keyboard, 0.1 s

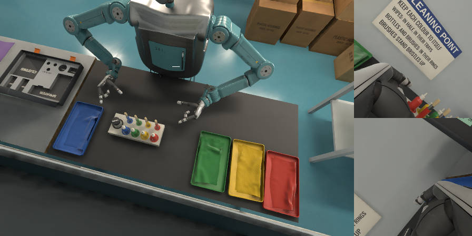R -343 864 479, 50 1 -86, -86 0 -50, 70, tips 15 -12 123, 15 101 125, 6 44 74. L 30 873 395, -100 0 -7, -7 0 100, 69, tips 16 12 123, 15 -101 125, 6 -44 74. Base. Camera 1003, 1 92 38, 100 -2 0

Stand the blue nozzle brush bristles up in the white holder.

R> w1 x1
